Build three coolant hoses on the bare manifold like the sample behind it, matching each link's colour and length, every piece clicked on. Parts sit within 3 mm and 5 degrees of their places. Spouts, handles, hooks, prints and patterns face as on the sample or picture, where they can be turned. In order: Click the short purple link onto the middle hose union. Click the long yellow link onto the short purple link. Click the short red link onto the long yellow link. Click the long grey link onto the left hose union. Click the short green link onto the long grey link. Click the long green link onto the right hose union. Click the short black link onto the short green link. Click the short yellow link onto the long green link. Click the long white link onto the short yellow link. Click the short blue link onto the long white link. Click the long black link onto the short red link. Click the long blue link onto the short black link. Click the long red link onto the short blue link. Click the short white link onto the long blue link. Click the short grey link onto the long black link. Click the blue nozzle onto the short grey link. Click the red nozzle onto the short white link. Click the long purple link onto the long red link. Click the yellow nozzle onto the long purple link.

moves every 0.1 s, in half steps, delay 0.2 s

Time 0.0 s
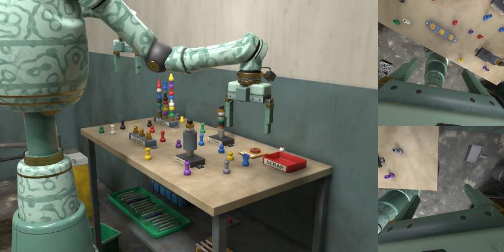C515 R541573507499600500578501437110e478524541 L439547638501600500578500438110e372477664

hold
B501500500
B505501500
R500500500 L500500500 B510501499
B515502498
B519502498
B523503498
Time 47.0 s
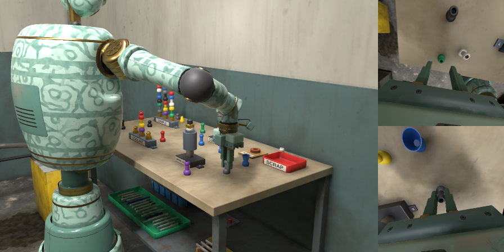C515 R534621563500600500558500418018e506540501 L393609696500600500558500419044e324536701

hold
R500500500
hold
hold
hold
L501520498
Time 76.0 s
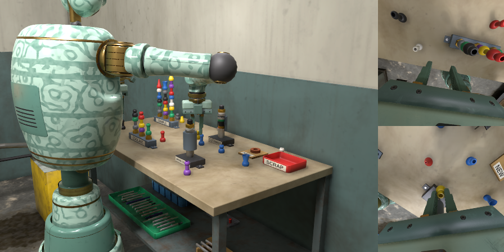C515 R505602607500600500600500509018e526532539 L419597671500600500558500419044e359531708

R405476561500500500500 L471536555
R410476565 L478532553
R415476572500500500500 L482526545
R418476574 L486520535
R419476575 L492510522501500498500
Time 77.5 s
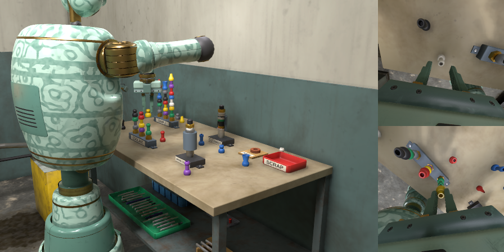C515 R456589644500600500600500510018e512521599 L409609689500600500558500419044e341537706

R498534496 L500528497
R500544497e502538501 L500542497
R498538499e499536502 L498546499
R500528500 L500540500
R498522499 L500528500
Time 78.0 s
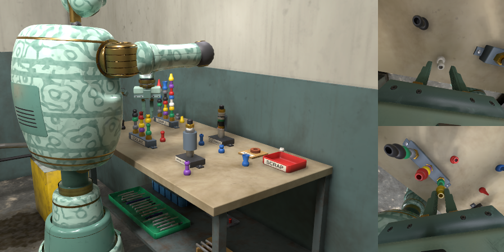C515 R456596644499600500600501510018e512526599 L409616689500600500558500418044e342540706

R500516497 L498516499
R501508498
hold
hold
R501514498 L501500498
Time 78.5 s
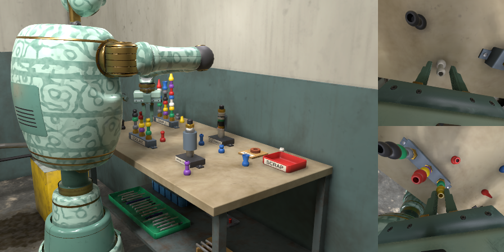C515 R456599644499600500600501510018e512530599 L409621689500600500558500418044e342543706

R501518496500500500500
R501520496 L500500500
hold
R501512498
R501508498
R501506498500500500500
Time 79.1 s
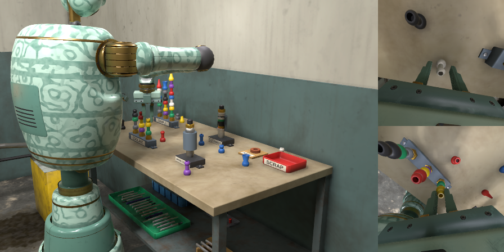C515 R456599644499600501600500510018e512530599 L409621689500600500558500419044e342544705

hold
hold
R501506498498500499526 L500500500500500500460
L500500500500500500460
L500500500500500500465
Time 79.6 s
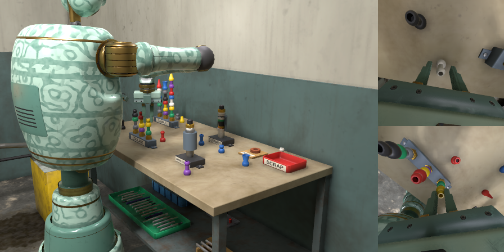C515 R456599644499600502600501510018e512530599 L409621689500600500558500419044e342544706

hold
R498494499 L500496497
R505478497500502500500 L502478494
R515462495500504500500 L505456488
R543462487500506500500 L512436474
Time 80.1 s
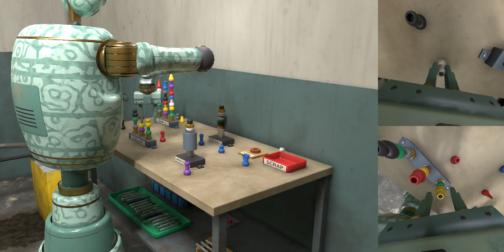C515 R456600644500600501600500509044e512530599 L409621689500600500558500419018e342544706

R571472476500508500500 L522426453
R590492469500508500500 L534428437
R597508467499508502500 L540434423
R598520469499510502500 L544442419
R597524470500510500500 L548446417
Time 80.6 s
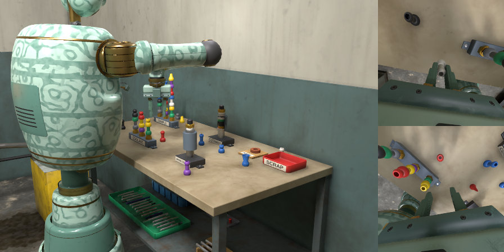C515 R470593639500600501600500504044e519525587 L413605680501600500558500419018e348536708

R596526469498508499500 L555446421
R597526467498508499500 L563446427
R598526469500510500500 L570446437e599460477
R597524470501510498500 L575446443e596464469
R596524469500508497500 L581446451e591466462
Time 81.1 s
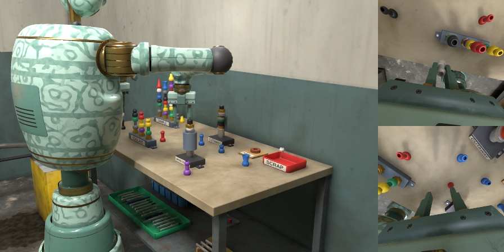C515 R495599631499600500600501496044e526529567 L427591660500600501558500419018e373526707

R596524469498508499500 L588452457
R594524470500508500500 L591468459
R590524472501510498500 L587492464
R576520476501508498500 L561520476
R558514482498506499500 L532540488
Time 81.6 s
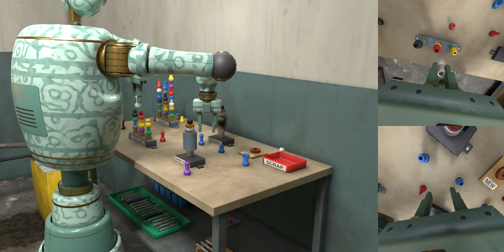C515 R521606623499600500599501488044e527533553 L448579647499600500558500419018e397517696

R532506491498504499500 L510534498
hold
hold
R498500499
R500504500 L498502499
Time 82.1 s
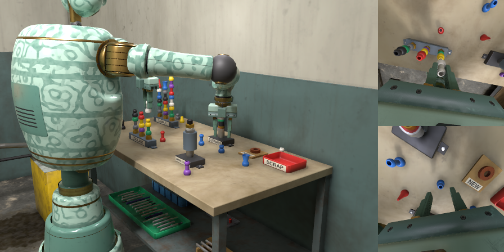C515 R534609619500600500599500483044e527535550 L457584643500600500558500419018e404521692

R499520502 L497520500
R496538502 L496536499
R497548500 L497538497
R500546500 L498532499e500530500
R498534499 L498524499
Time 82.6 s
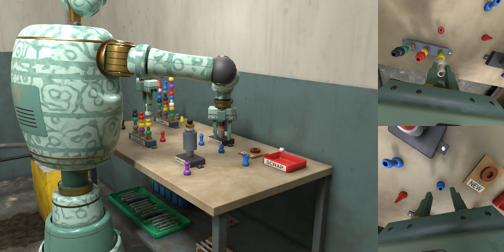C515 R533613620500600500599500483044e526536551 L457588643500600500558500419018e404524692

R498520499 L499520502
R498508499
L498504499
hold
hold
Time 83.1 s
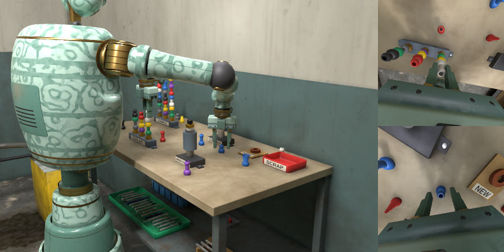C515 R533621620500600500599500483044e526540552 L457594643500600500558500419018e404529692

L500512500
L499520502499500502500
R500500500
hold
L499512502
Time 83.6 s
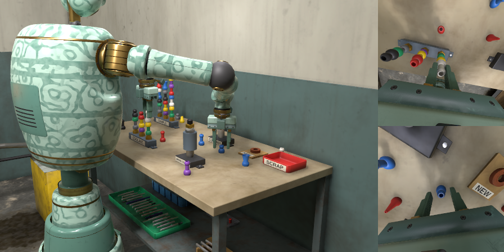C515 R533621619500600500599500483044e526540552 L457594643500600500558500419018e404529692

L499508502
L500506500
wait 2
R500500500500500500460 L499506502500500500526
R500500500500500500460
R500500500500500500460
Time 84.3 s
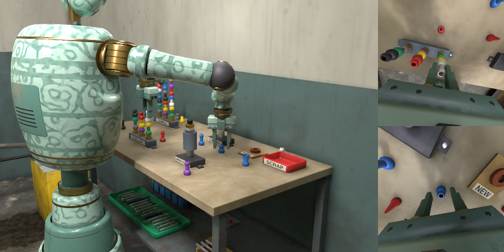C515 R533621620500600500599500483044e526540552 L457594643500600500558500419018e404529692

R500498500500500500482
hold
hold
R497488500 L498488499
R492470501500502500500 L499466502
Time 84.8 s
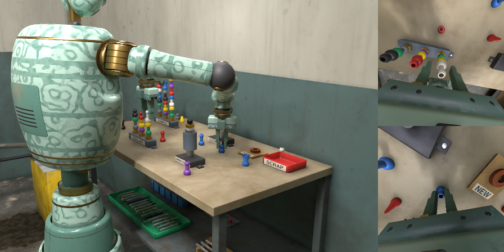C515 R533621620500600500599500483018e526540553 L457595643500600499558500419044e404530692

R479450506500504500500 L498440509
R461436511500506500500 L495422522
R442434518500508500500 L488428545e466456521
R425438523500508500500 L482450577e448478532
R417446526499508502500 L476486595e439502537
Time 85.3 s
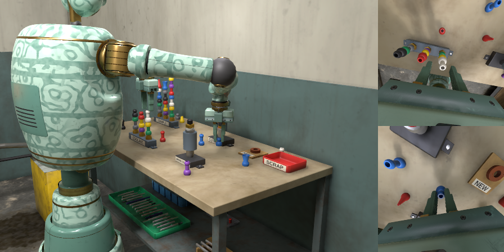C515 R529612621500600500598500481018e526536551 L456584645500600500558500419044e402521693

R410454528499508502500 L475518603e437522536
R410458528499508502500 L473538598e437540533
R408458527500508500500 L469546594e435544529
R410458528500508500500 L461546591e434542525
R410458528500508500500 L453548589
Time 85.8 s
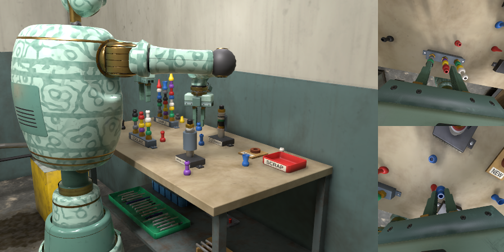C515 R508598628500600500596500473018e527530559 L451582668500600499558499418044e387523702

R410458528500508500500 L448548585
R409458529500508500500 L442548579
R407458528499508502500 L435546576
R410458528499506502500 L430546572
R411460526500506500500 L429544571
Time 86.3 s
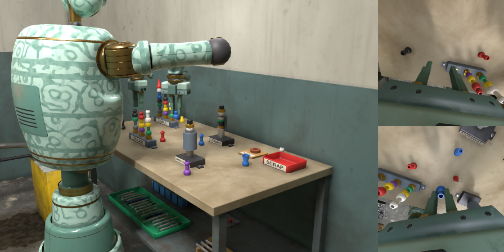C515 R484588635501600500594500466018e524521575 L439595691500600499558499418044e369533707

R414460526500508500500 L430544566
R421464524500508500500 L435540557
R435470520502506501500 L447532546
R457480513502504501500 L465520531
L485508514
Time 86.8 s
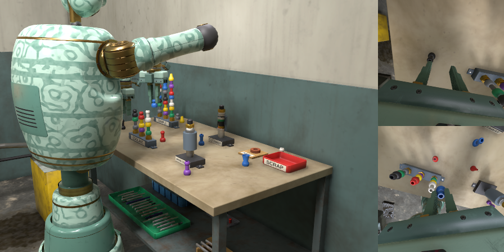C515 R462577642501600500592499460018e514510594 L421607709500600499558500418044e350539707

hold
R501500498
hold
hold
R498520499 L501520498
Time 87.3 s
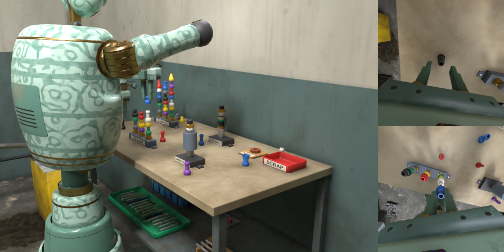C515 R456575644500600500591500459018e511508597 L417609713500600500558500419044e346541707

R498538496499500502500 L501540498
R498542496 L500550500
R498532499 L500546500
R498524499 L500534497
R500520497e504524501 L498520499
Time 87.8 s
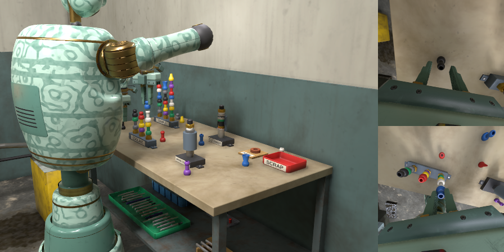C515 R456581644499600499591500459018e511512598 L417616714500600500558500419044e347544706

R500512497e502516501 L498510499
L500502500
hold
hold
R501510498
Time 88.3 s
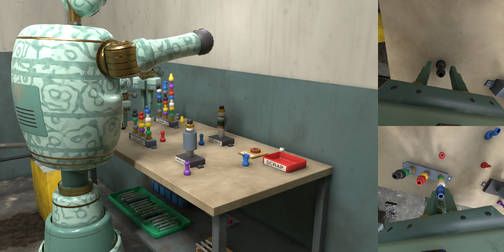C515 R456585643499600500591501459018e511515599 L417621713500600500558500419044e348546706

R501518498497500500500
R501520498
hold
R501512498
R501506498500500500500
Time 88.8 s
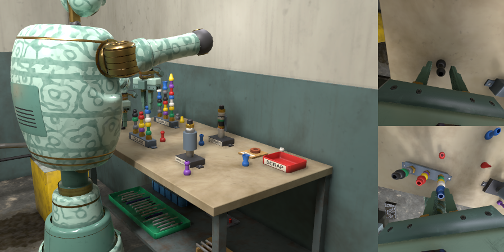C515 R456585644499600499591500459018e511515599 L417621713500600500558500419044e348546706

hold
hold
R498506499500500500526 L500498500500500500460
L500500500500500500460
L500500500500500500471
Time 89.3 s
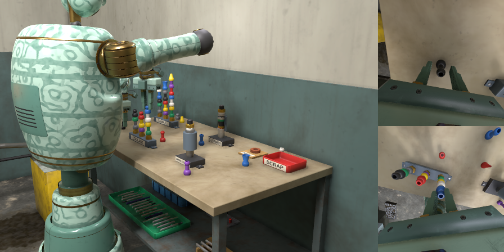C515 R456585644499600499591501459018e511515599 L417621713500600500558500419043e348546706

hold
R501494498 L501496498
R504480501 L503480497
R512468505 L508458491
R529470515 L521438481
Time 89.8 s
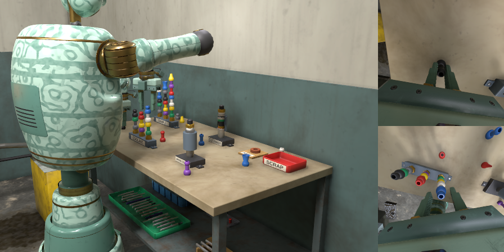C515 R456585643499600499591501459044e511516599 L417621713500600500558500419018e348546706

R550482525 L536428468
R566504531 L552430455500500500500
R572526533 L561438447
R573538529501500498500 L567444441
R573542523 L566448436
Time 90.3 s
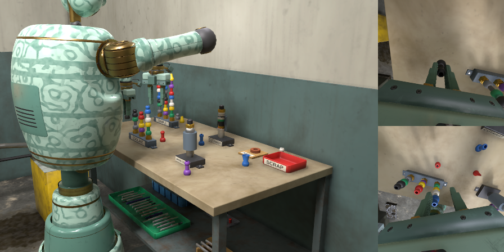C515 R467582649499600499591501459044e514514595 L425605706500600500558500419018e352540707

R573544516 L560448428
R574546509 L553448424
R575546499 L544448419
R574544490 L535448417
R574542482 L526450412
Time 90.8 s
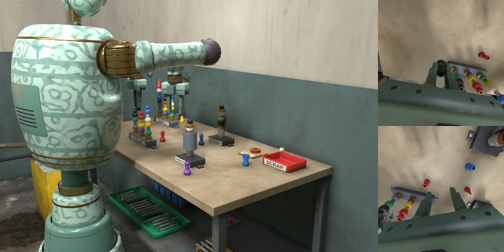C515 R487593654499600499591500458044e517524591 L441591688500600500558500419018e370532707

R572542475 L519450408500500500500
R569540472 L514456407
R565536474 L515464410
R555530479 L510488427e544490480
R543524484501500498500 L505508449
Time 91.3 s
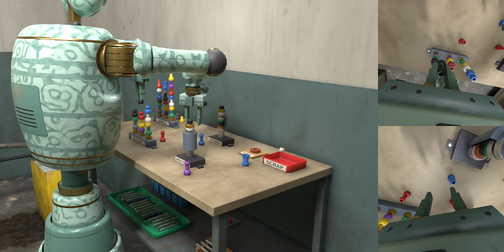C515 R506604649500600499591500459044e522532581 L447579664500600501558501419018e384520703

R523514491 L502512473
hold
L498500499
hold
hold
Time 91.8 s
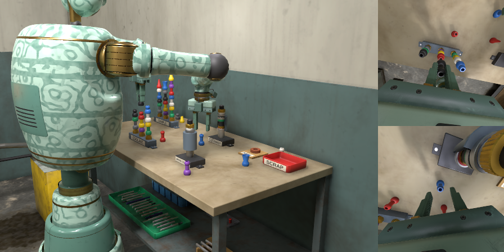C515 R514609646500600500591500458044e523535576 L448579655500600500558500419018e392519700

hold
R497520500 L500520500
R496540502 L500538500499500502500
R497550500 L500542500
R500546500 L500532500
R500534497 L498524499
